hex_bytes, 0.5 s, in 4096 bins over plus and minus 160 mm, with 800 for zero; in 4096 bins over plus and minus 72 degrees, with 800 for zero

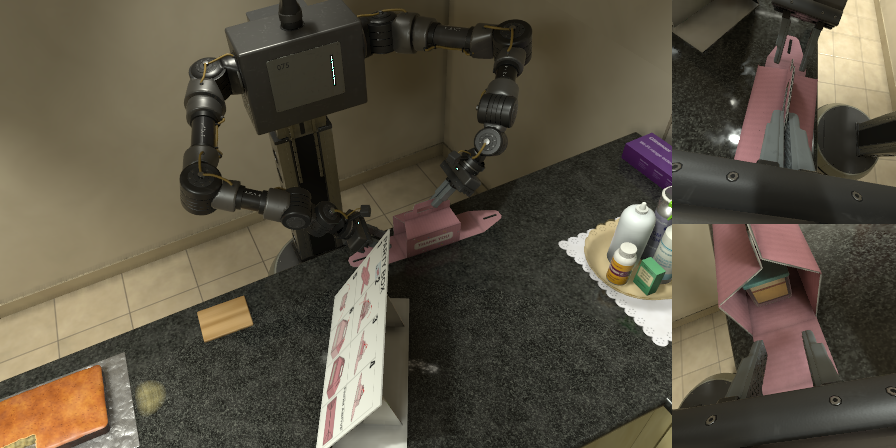R 9 1172 1049, 73 66 18, 23 0 -97, 39. L 152 1081 1092, -67 71 -22, -31 0 95, 4. Camera 1217, -7 72 69, 99 10 0

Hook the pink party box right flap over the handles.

5198653956E576D910DFE87380078A800800800F37
